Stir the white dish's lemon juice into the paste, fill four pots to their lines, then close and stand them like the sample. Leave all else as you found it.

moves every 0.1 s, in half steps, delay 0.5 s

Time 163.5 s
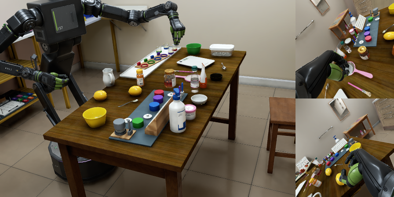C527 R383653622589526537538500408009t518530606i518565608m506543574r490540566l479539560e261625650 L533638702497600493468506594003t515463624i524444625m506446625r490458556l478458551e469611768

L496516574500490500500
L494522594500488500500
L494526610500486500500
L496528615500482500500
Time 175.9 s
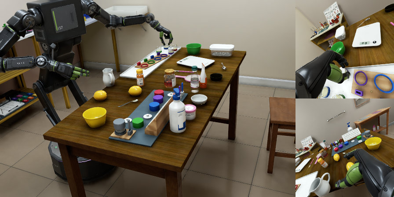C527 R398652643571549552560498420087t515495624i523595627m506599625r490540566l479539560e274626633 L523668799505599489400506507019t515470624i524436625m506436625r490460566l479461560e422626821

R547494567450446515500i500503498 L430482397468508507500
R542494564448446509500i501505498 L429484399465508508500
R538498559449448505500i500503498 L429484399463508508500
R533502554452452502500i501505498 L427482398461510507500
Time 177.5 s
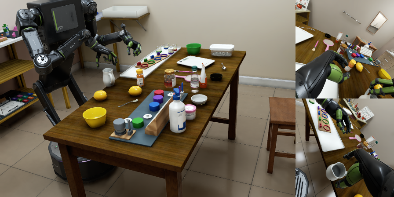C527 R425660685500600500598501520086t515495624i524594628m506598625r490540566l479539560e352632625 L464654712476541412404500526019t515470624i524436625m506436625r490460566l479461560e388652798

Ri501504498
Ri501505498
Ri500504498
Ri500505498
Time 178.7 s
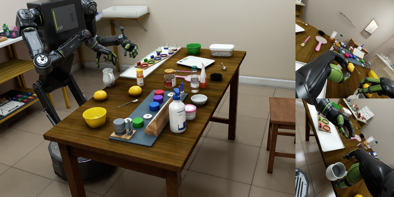C527 R425660684500600500598500520086t515495624i523594628m506598625r490540566l479539560e352632625 L458653704471526408404500530019t515470624i524436625m506436625r490460566l479461560e386653797

Ri500504498
Ri500505498
Ri500504498
Ri501505498
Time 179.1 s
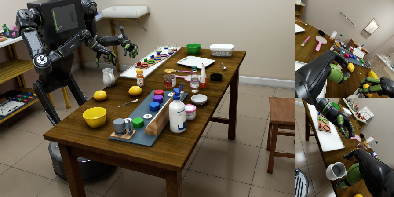C527 R425660684500600500598500520086t515495624i524594628m506598625r490540566l479539560e352632625 L458653704471526408404500530019t515470624i524436625m506436625r490460566l479461560e386653797

Ri501503498
R498500499t500503501i501505498m500497500
R498508499i500505498
R499518497i500506498
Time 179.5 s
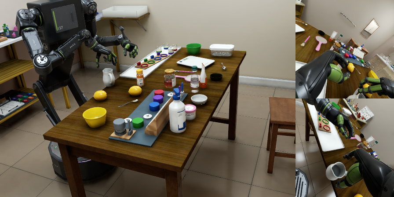C527 R425660684500600500598500520086t515495624i523594628m506598625r490540566l479539560e352632625 L458653704471526408404500530019t515470624i524436625m506436625r490460566l479461560e386653797

R500524496t500501500i500505498
R500526496i500505498
R498526496
R498524499t500503500i500507498m500498500l500500499
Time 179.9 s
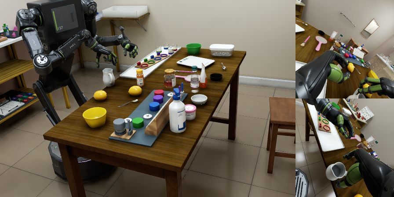C527 R425660684500600500598500520084t515497624i524594628m506597625r490540566l479539560e352632625 L458653704471526408404500530019t515470624i524436625m506436625r490460566l479461560e386653797

R498524499t500507501i500504499m500495500r500500498l500500498
R497524501t500499500i501503498m501500500r499500500l500499500e493504500
R497520501i501502498m500502500r500500501l500500501
R498514499i501503498
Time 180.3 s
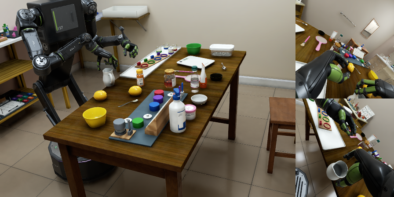C527 R425665684499600500598501520082t515498625i523595627m506596625r490540566l479539560e350633625 L458653704471526408404500530019t515470624i524436625m506436625r490460566l479461560e386653797

Ri500504498
Ri500504498
Ri500507498
Rt500504500i500506498m500497500r500500499l501500499
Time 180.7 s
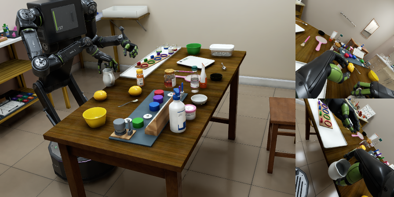C527 R425671684499600500598501520079t515501625i523596627m507593625r490540565l478539559e348635626 L458653704471526408404500530019t515470624i524436625m506436625r490460566l479461560e386653797

Rt500503500i500503498m500495500r499500500
Rt500503500i501502499m500495500
Rt500503499m500495500
Ri501504498m500495500
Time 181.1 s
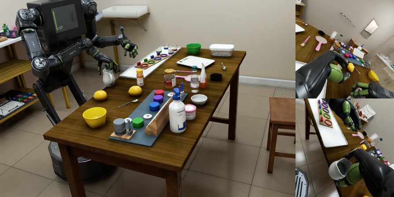C527 R425672684500600500598500520082t515498625i523595627m506595625r490540566l478539560e347636626 L458653704471526408404500530019t515470624i524436625m506436625r490460566l479461560e386653797

Rt500504500i500504498m500495500
Rt500506500i500504498m500495500
Ri500508498m500495500
Rt500505500m500495500
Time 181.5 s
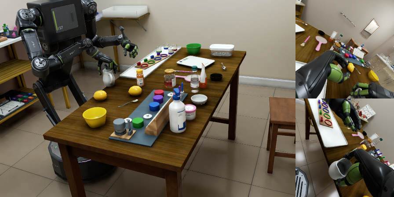C527 R425672684500600500598500520077t515502625i523596627m506591625r490540566l479539559e347636626 L458653704471526408404500530019t515470624i524436625m506436625r490460566l479461560e386653797

Rt500505500i500507498m500495500
Rt500505500m501500500
Rt500499500m501500500
Rt500505500i500497501m500496499r500500499
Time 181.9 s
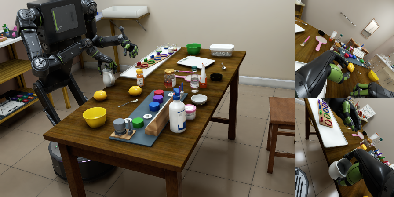C527 R425672684500600500598500520067t515508624i523596627m506584625r490540566l479539559e347636626 L458653704471526408404500530019t515470624i524436625m506436625r490460566l479461560e386653797

Rt500512499i500493502m499492499r501500497l500500497
Rt501517498i500492502m499491498
Rm500491498r500500497
Rt500516498i500496501m500489498r500500497l501501498
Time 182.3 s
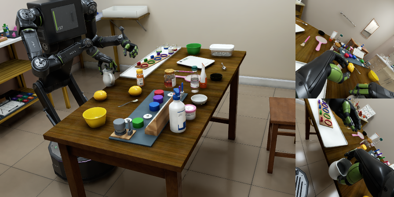C527 R425672684500600500598500520066t515512624i523604625m506582625r490540566l479539559e347636626 L458653704471526408404500530019t515470624i524436625m506436625r490460566l479461560e386653797

Ri500497500m500488498r500500497l501501498
Rr500500497l501501498
Ri500499500m500487498r500500497l500500498
Rt499516497i500499500m500486497l500500498
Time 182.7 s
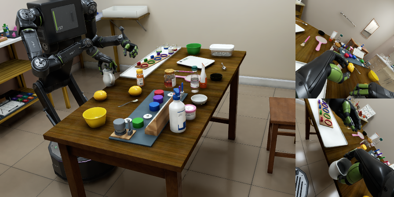C527 R425672684500600500598500520059t516514624i523596627m506581625r490540563l479539557e347636626 L458653704471526408404500530019t515470624i524436625m506436625r490460566l479461560e386653797

Rt499518497i500498501m500485497r500501498l500500498
Rt499519497i500497501l500501498
Ri500497500m501484497
Rr499501499
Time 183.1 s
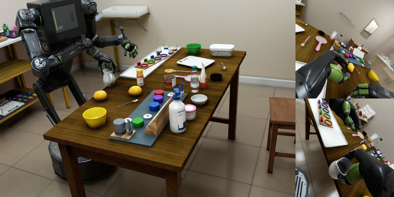C527 R425672684500600500598500520057t516515624i523592627m506582625r490540560l479540554e347636626 L458653704471526408404500530019t515470624i524436625m506436625r490460566l479461560e386653797

Rt499520496m500484496l500501499
Rt499519497r499501499
hold
R500496496
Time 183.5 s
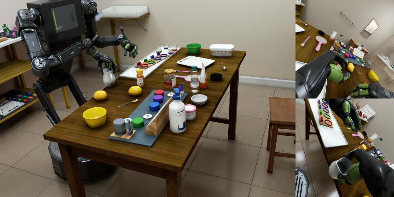C527 R425672684500600500598500520056t516516624i523591628m506582626r491541557l479541552e347636626 L458653704471526408404500530019t515470624i524436625m506436625r490460566l479461560e386653797

R501494494r500502499
R504490489
R506488485
R508488479
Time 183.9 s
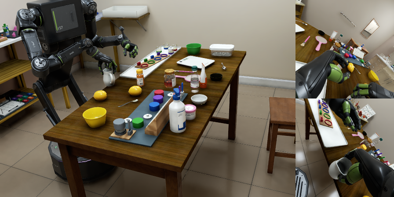C527 R425672684500600500598500520054t515516624i523589628m506582626r490542556l478542551e347636626 L458653704471526408404500530019t515470624i524436625m506436625r490460566l479461560e386653797

R508490474
R508492470
R509496468
R510496467
